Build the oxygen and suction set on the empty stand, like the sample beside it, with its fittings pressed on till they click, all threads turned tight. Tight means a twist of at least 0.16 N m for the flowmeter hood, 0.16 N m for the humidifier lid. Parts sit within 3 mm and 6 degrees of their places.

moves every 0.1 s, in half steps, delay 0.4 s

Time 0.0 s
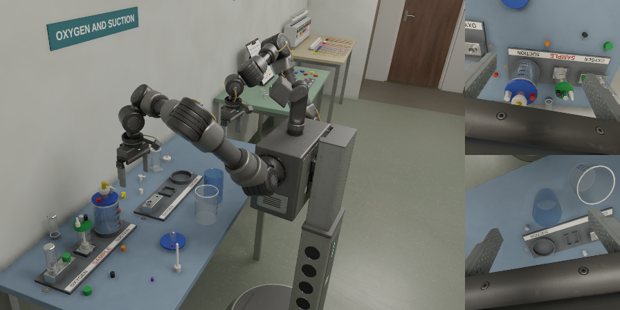C528 R508682633500600500452500412110e551600684 L426687552500600500452500412110e474614511

hold
R500496500 L500496500
R500490500e500490500 L500490500e500490500
R500478500e500478500 L500478500e500478500
R502468500e498466500 L500468500e500466500
R502458500e500460500 L502458500e500460500
R502450500e504456500 L502450502e502454502
R500448500e506454498 L500446502e502452504
R500450500e504454498 L500448500e502452504
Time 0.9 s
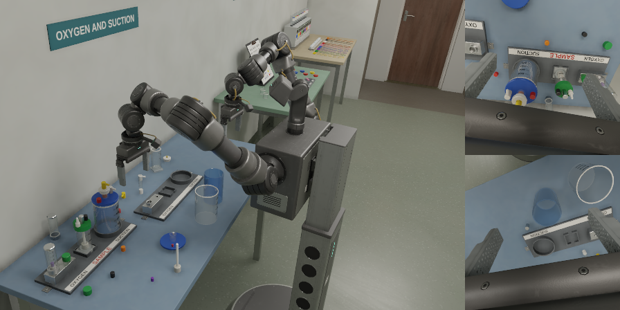C528 R508679633500600500452500412110e551598684 L426685552500600500452500412110e475612512

R500454500e502456500 L500454500e500456500
R500458500e498458500 L500460500e500458498
R500458500e500458500 L500458500e500458500
R500460500e498458500 L502460500e500458500
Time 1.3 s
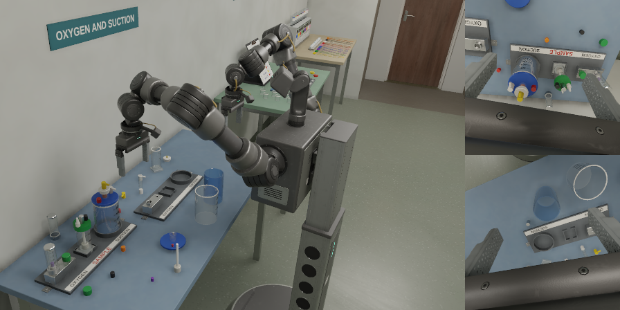C528 R508670633500600500452500412110e552589683 L426675552500600500452500412110e475603512

R500456500e500456500 L500456500e500456500
R502458502e498458502 L502458500e498458498
R500456502e500456500 L500456500e500458500
R500458500e500456500 L500458500e500456500
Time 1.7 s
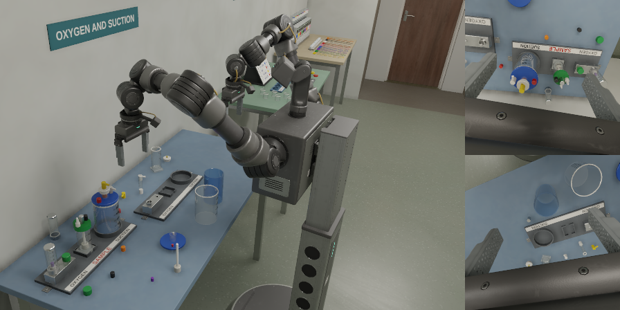C528 R508661633500600500452500412110e552580683 L426667552500600500452500412110e475594512

R500456500e500456500 L500456500e500456500
R500456500e500456500 L502454500e500456500
R500456500e500456500 L500454500e500456500
R502456500e500456500 L500456500e500456500
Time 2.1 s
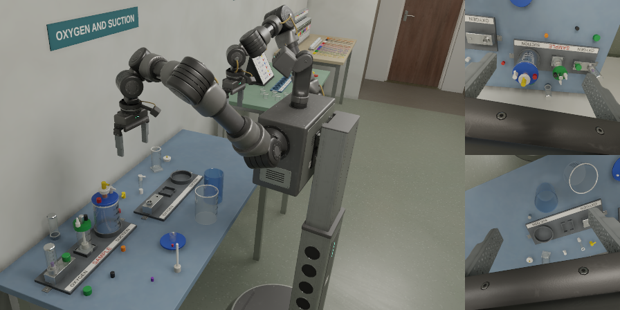C528 R508652633500600500452500412110e552571683 L426658552500600500452500412110e475586512

R502458500e498456500 L500458500e500456500
R500458500e498456500 L500458500e500456500
R500456500e500456500 L500456502e500456500
R500456500e500458500 L500458502e500458500
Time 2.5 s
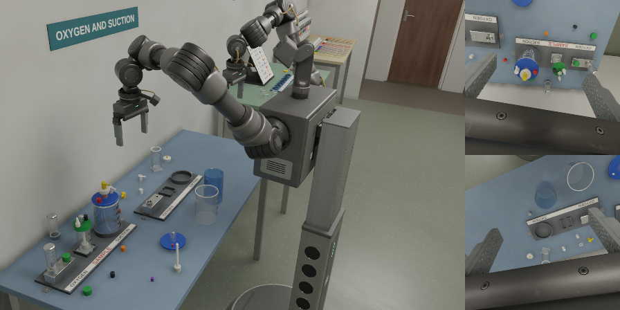C528 R508643633500600500452500412110e552562683 L426648552500600500452500412110e475577512

R500458500e500458500 L502458500e500458500
R500462500e498458502 L502460500e498460498
R500470500e492462503 L500470500e496464494
R500482500e494474502 L500482500e496476496
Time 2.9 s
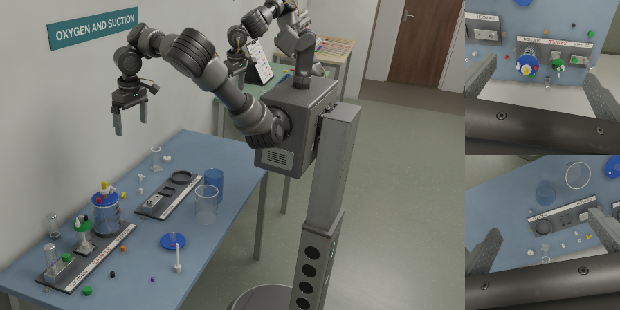C528 R508634633500600500452500412110e552553683 L426640552500600500452500412110e475567512

R500492500
hold
hold
hold
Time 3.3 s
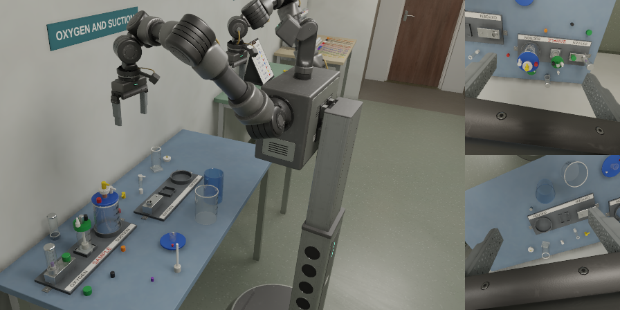C528 R508626633500600500452500412110e551545683 L426632552500600500452500412110e475559512

hold
hold
hold
L500498496
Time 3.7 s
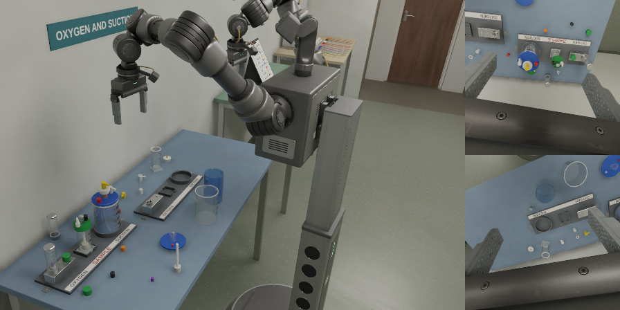C528 R508626633500600500452500412110e551543683 L426631552500600500452500412110e474558511

L497496490502498502500
L497496484504498504500
L498496476506498504500e516504469
L498496470508496503500e520506463
L498496466510496505500e525508456
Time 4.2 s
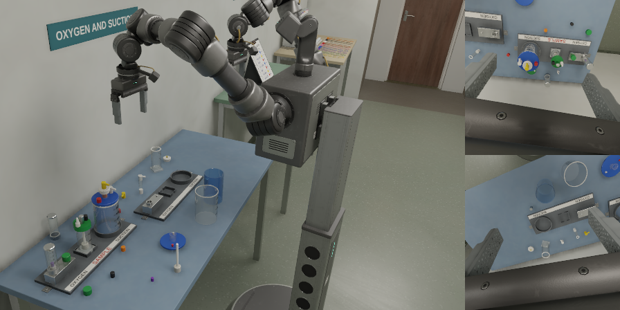C528 R508625633500600500452500412110e551543683 L426631551500600500452500412110e475558511

L497498462512496505500e527514448
L499500458515496507500e530518442
L499502456517494507500e532524438
L499508458518494507500e534532436
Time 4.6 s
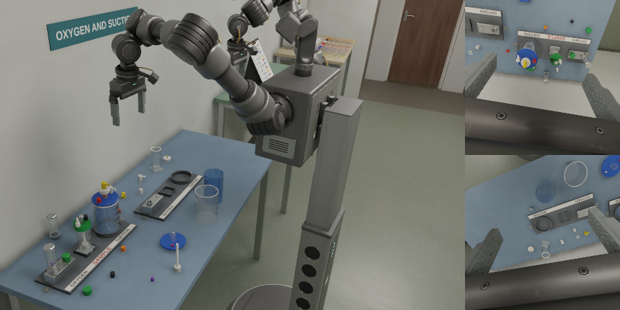C528 R508625633500600500452500412110e551543684 L425630547498600504454503411110e477559506

L499512460520496507500e531540432
L500518464523498508500e531548430
L500522470525498508500e531556430
L501530480527500508500e529566432
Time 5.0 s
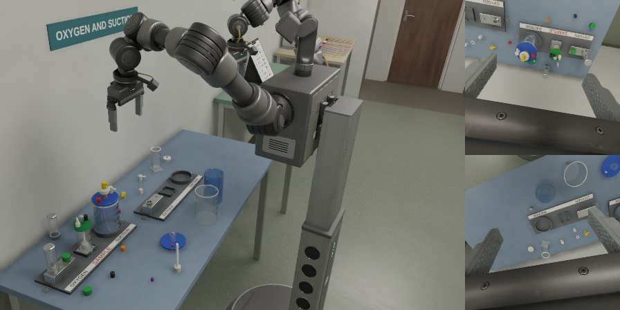C528 R508625633500600500452500412110e551543684 L425630539493599514456510410110e483563494

L501532492529502508500e522572438
L500538502529504508500e516580443
R500500502 L501542514528506506500e509586449
L502548524528506504500e501590458
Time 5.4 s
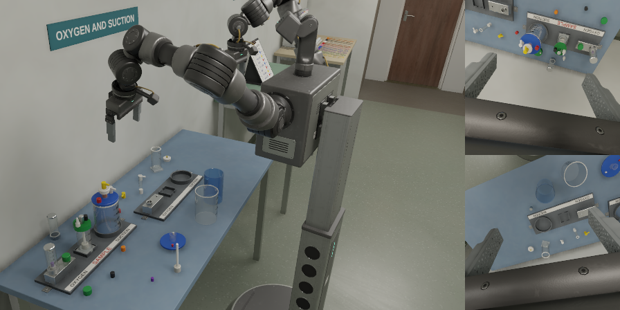C528 R508625633500600500452500412110e551543684 L425634531487595530458522412110e490572480

L504554534526506502500e494592468
L509564542522504497500e485590479
L515574545516504493500e477586490
L521580551511506489500e470584498
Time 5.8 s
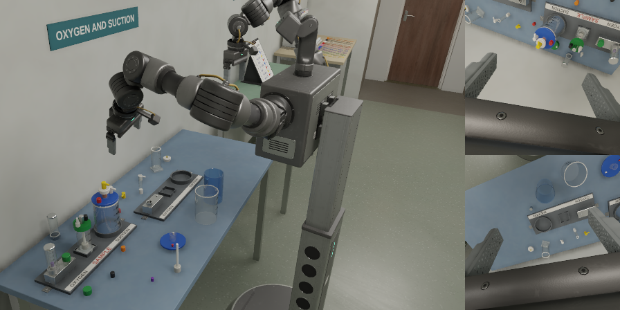C528 R508625633500600500452500412110e551543684 L425642531483586549454537419110e493589468

L530586556507508485500e464578506
L534584562501510484500e455568515
L538582566497512484500e449558523
L541574569495514486500e446554532
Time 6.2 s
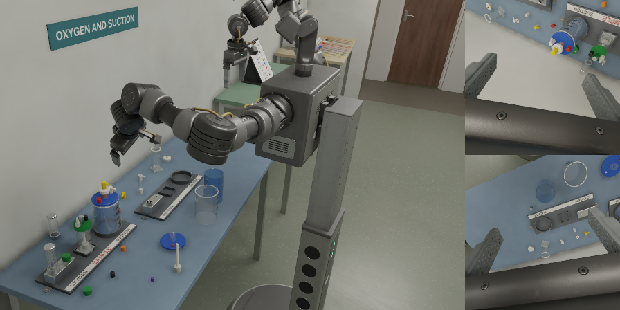C528 R508625633500600500452500412110e551543684 L426655539486577562452550428110e491607463

L543566569491518489500e446548536
Re500500498 L545558567489520493500e443530542
L542548561486520497500e443510544
L544544551484522497500e445502548
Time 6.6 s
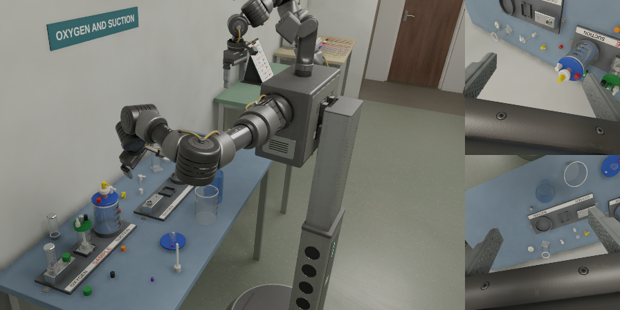C528 R508625633500600500452500412110e551543684 L433672551498576565452556432110e482621466

L539538541482522499500e445496550
L534534532480522503500e449486550
L528528522478520505500e451474549
L523524510476518508500e459466551
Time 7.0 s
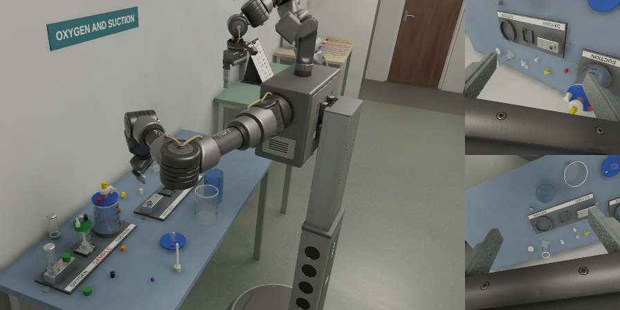C528 R508625633500600500452500412110e551543683 L441684565511580558447554435110e471628474

L516518501477516510500e465462546
L512514493477516512500e471460542
L505508486477514512500e475454544
L501506478477512512500e480454535
